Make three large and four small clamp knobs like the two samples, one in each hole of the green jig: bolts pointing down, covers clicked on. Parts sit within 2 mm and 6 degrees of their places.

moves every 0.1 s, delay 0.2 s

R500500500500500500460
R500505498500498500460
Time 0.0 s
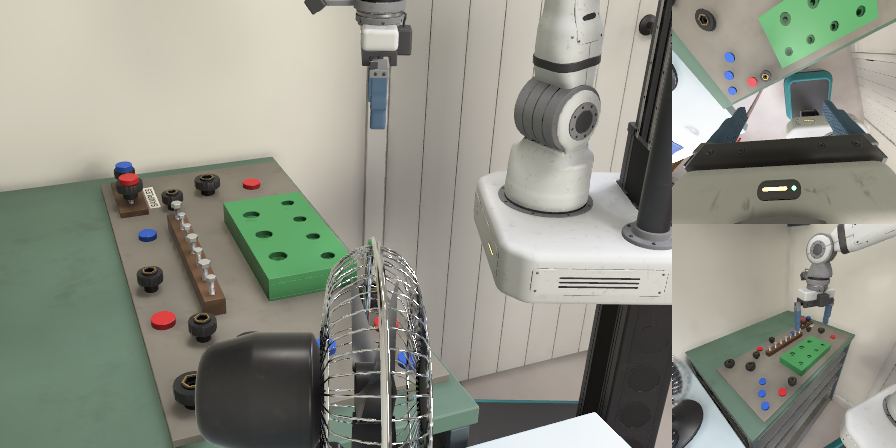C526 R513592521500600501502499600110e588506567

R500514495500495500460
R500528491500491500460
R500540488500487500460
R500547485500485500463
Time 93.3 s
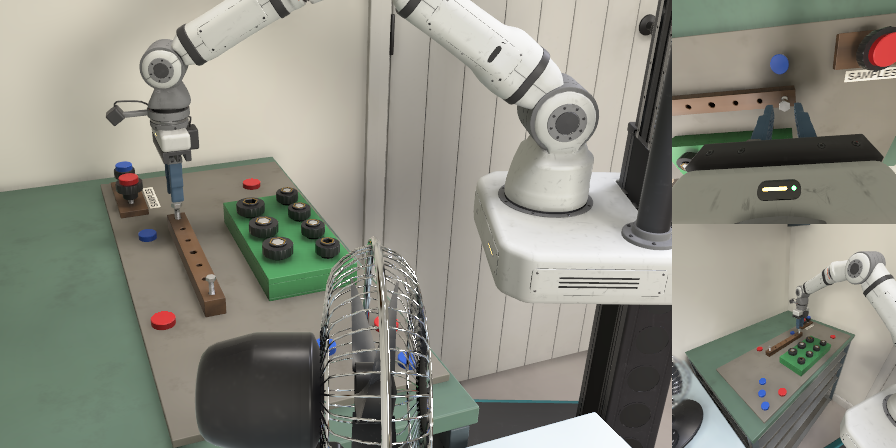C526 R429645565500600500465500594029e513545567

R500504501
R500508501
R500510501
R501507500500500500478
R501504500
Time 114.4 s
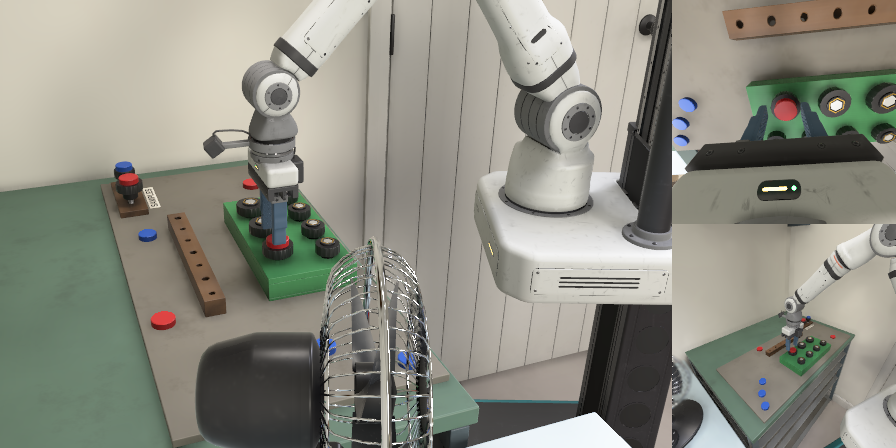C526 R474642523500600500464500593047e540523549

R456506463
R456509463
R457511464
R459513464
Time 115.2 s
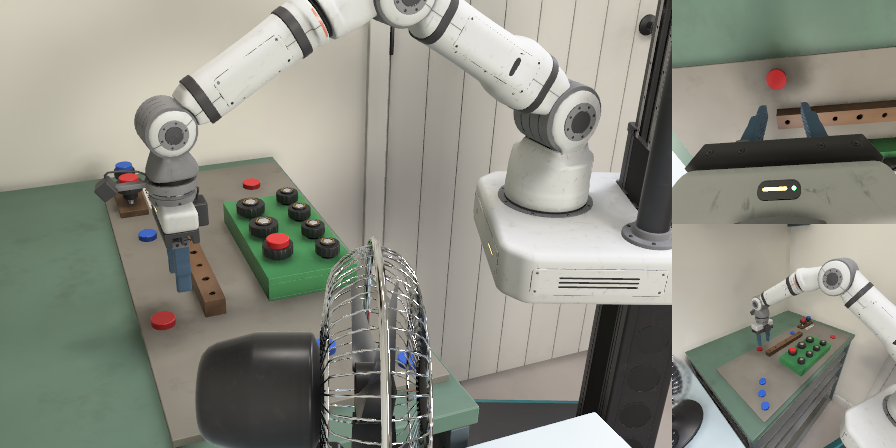C526 R441648496501600501465499593047e518549533

R495506496
R498502499
hold
hold
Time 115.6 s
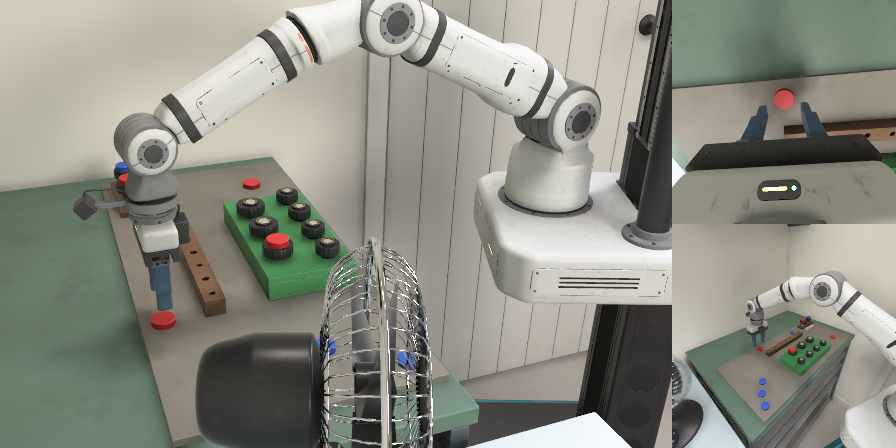C526 R436652492500600501464500593047e514559530

hold
R500506501
R499512501
R499519501
R500520500
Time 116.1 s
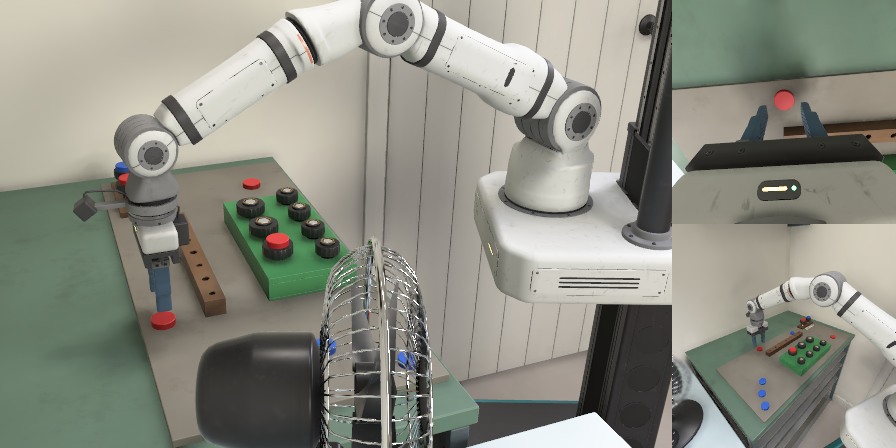C526 R436653492500600500464500593047e514559530

R500517500
R500511500500500500475
R500507500
hold
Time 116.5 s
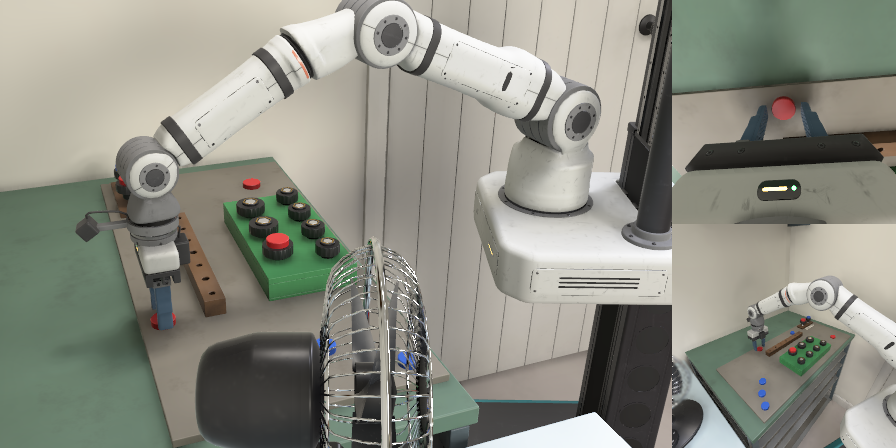C526 R436660492500600500464500593047e512563529

hold
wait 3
R501494500
R502487501
R506481510
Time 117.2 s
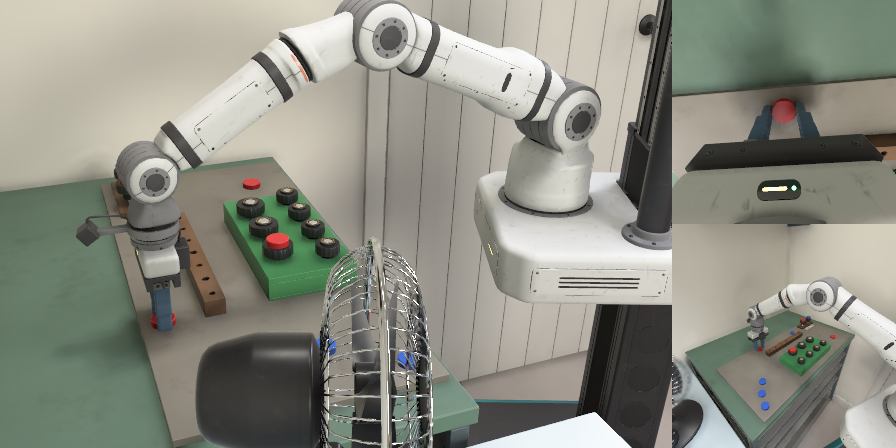C526 R436662492500600500464500593034e511564529

R513480521
R520479533
R526480540
R529481545
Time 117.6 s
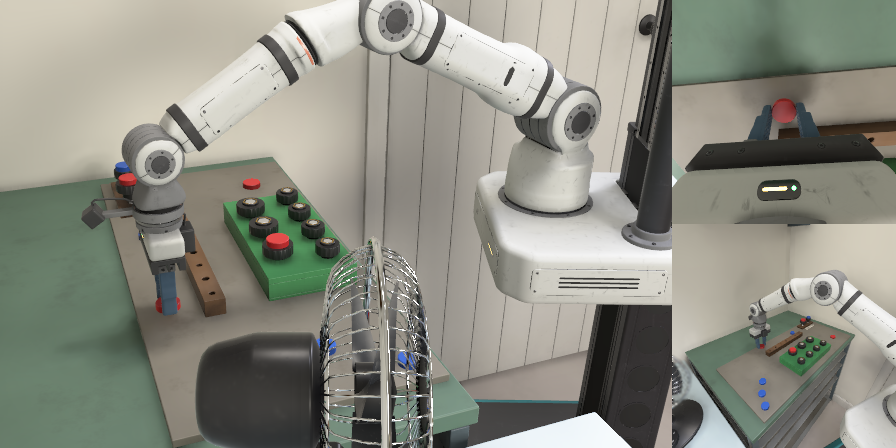C526 R438655496500600500464500593034e514556532

R529483546
R529484546
R530486546
R530488547
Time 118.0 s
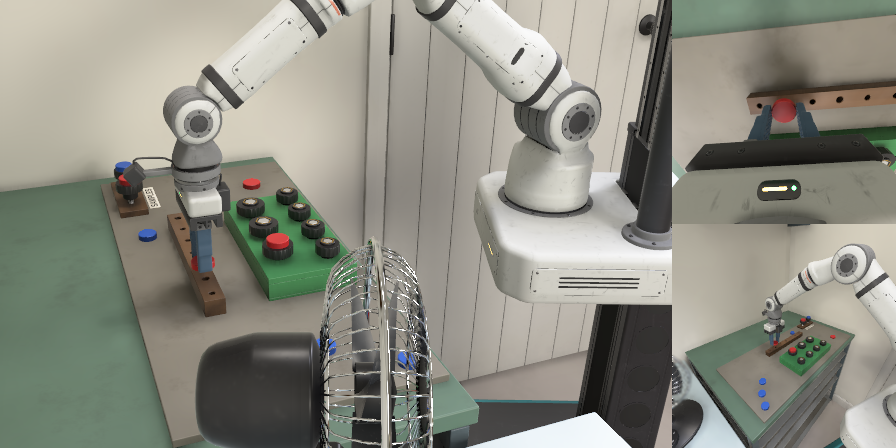C526 R450648514499600500464500593034e523539542

R529490546
R525493540
R521497533
R515502523
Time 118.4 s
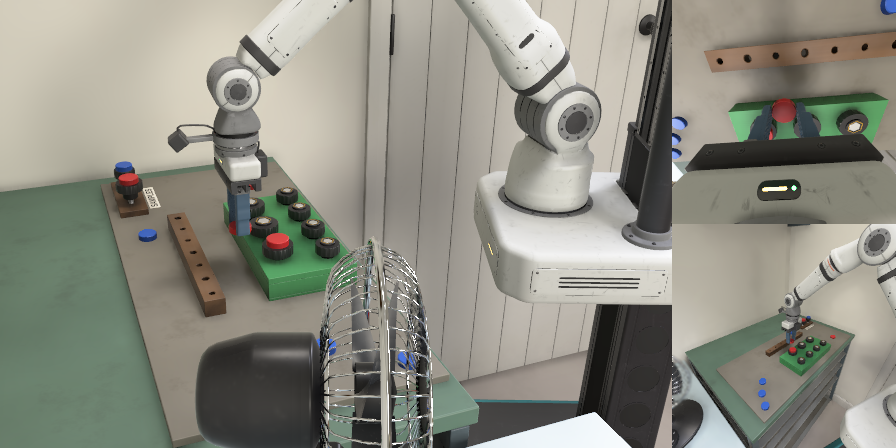C526 R462642533500600500464500593034e533527553

R509506515
R504505506
R501502502
hold
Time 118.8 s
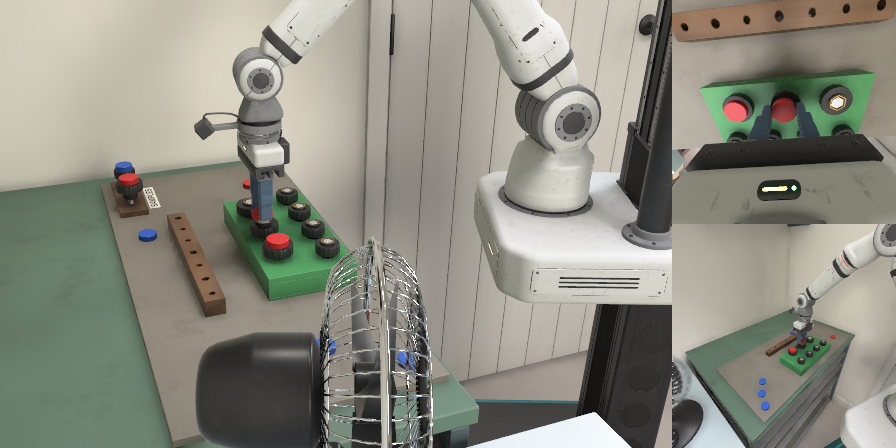C526 R469643543500600500464500593034e538523558

hold
hold
R500502500
R499504500
R499505500
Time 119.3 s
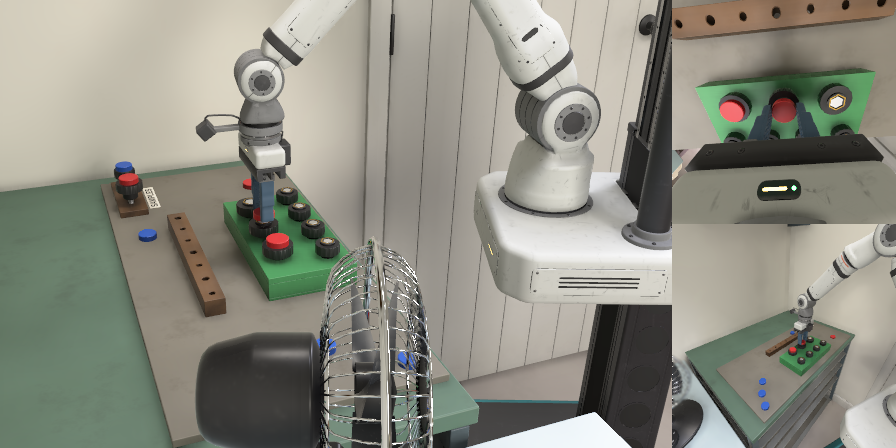C526 R469643544500600500464500593034e538523558

R500505499
R500505500
R500506500
R500507500
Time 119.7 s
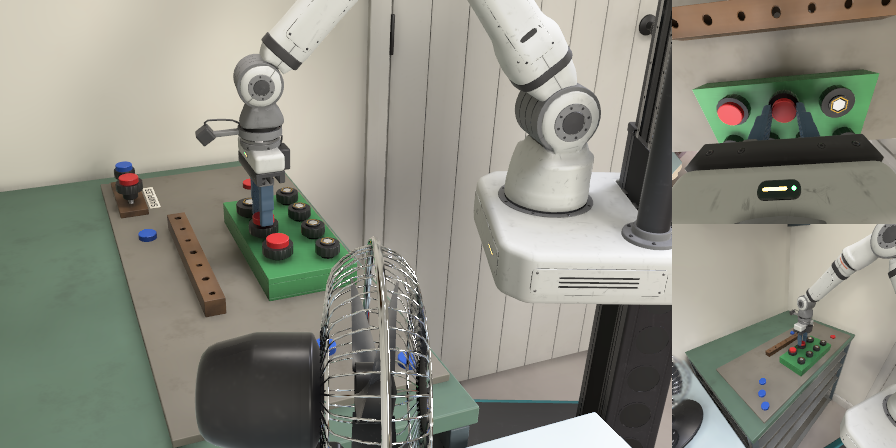C526 R469646544500600500464500593034e536524558

R500509500
R500510500
hold
hold
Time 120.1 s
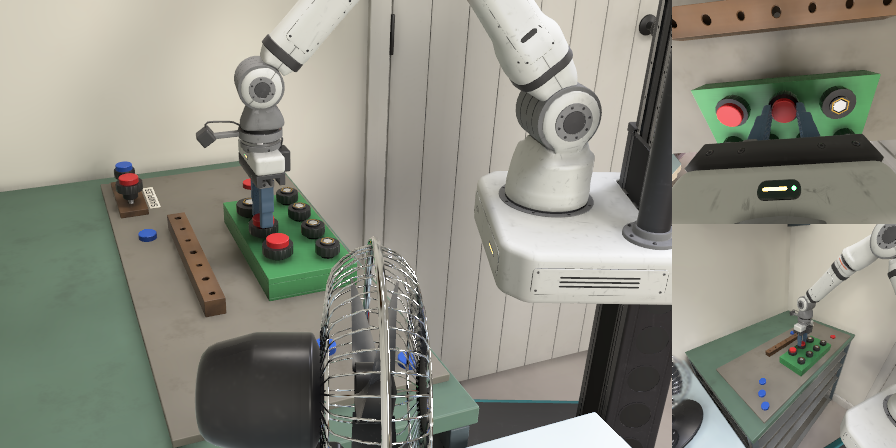C526 R469646544500600500464500593034e536524558

hold
R500504500
R500501500500500500510
R500500500500500500509
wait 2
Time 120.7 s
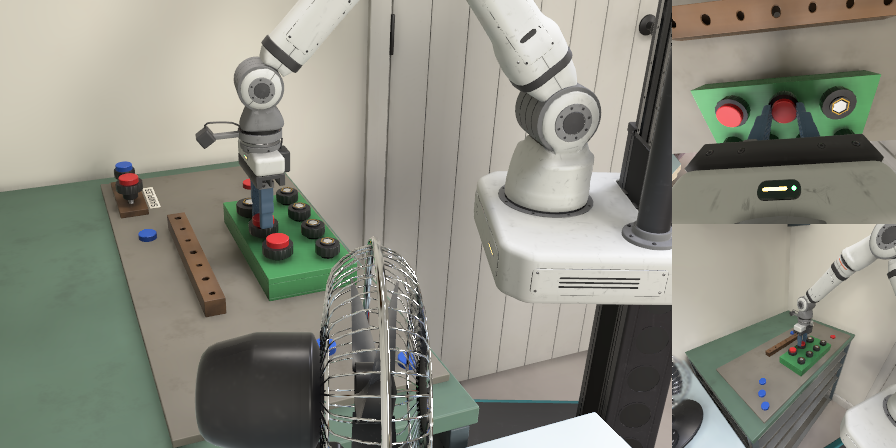C526 R469646544500600500464500593034e536525558

hold
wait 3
R501494500
R499488501
R491486503
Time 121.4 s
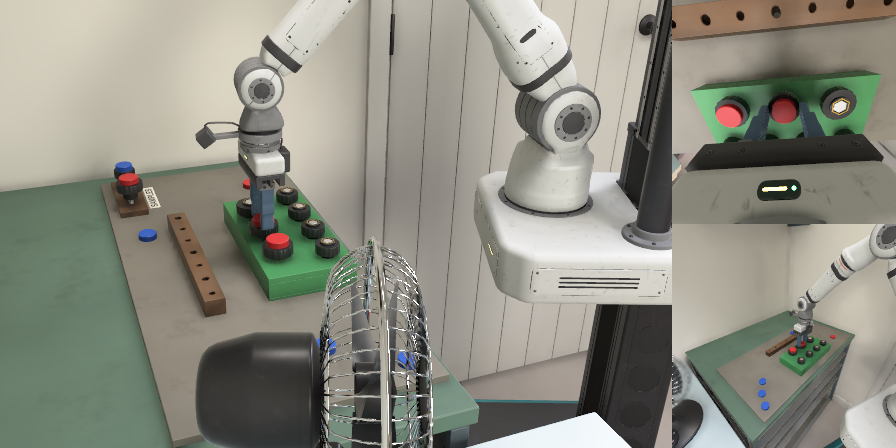C526 R469646544500600500464500593043e536524558

R480488506
R466494509
R456499512
R452504514
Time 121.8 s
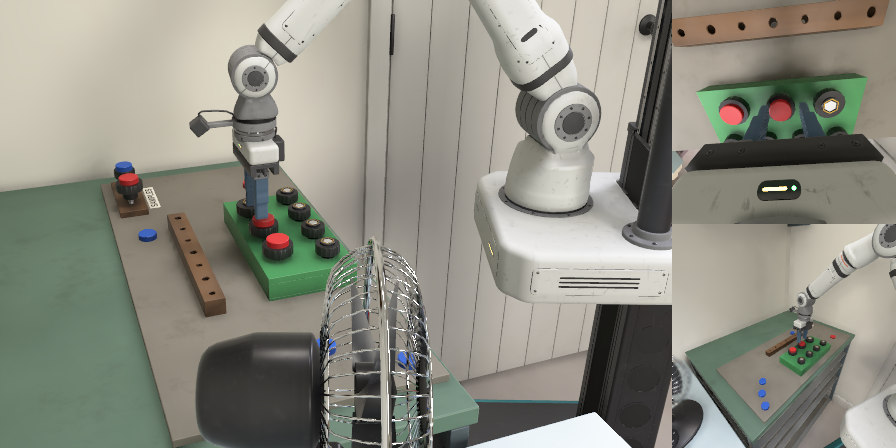C526 R465641545500600500464500593043e536524559

R451506514
R451508514
R451509514
R453511514
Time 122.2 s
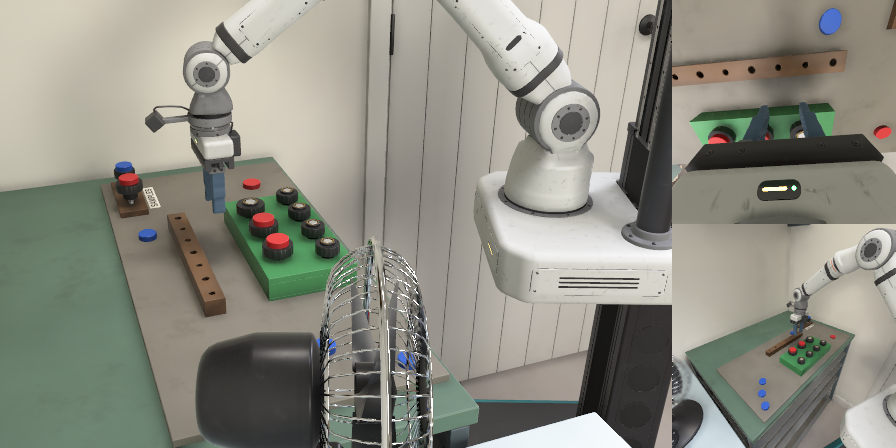C526 R446642550500600500464500593043e524534560

R456512513
R462512510
R469512508
R480510506
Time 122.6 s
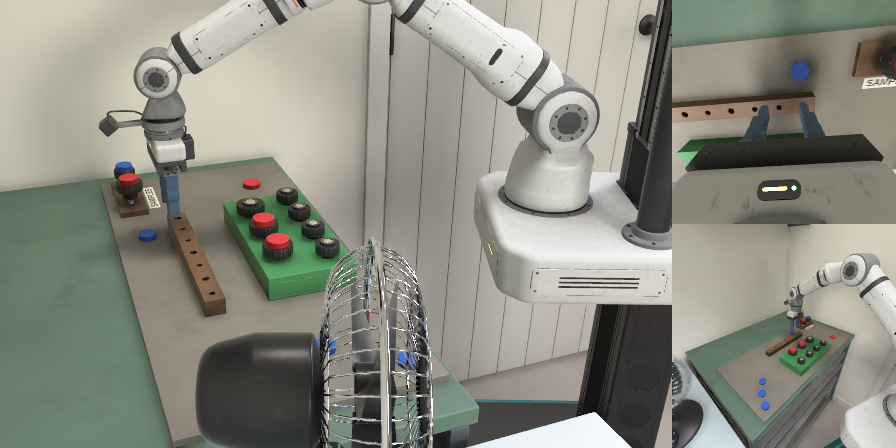C526 R427647556501600500464500593043e510549563

R488509504
hold
R499502500
hold
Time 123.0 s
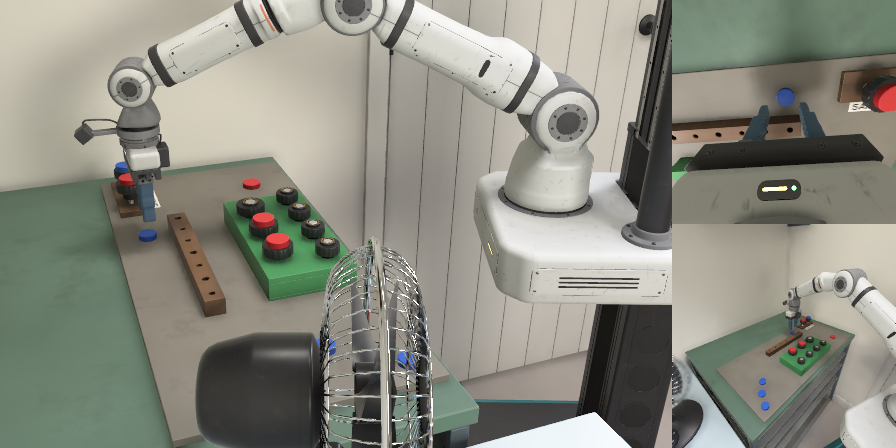C526 R417651559500600500464500593043e504560564

hold
hold
R500505500
R499512501
R499519501
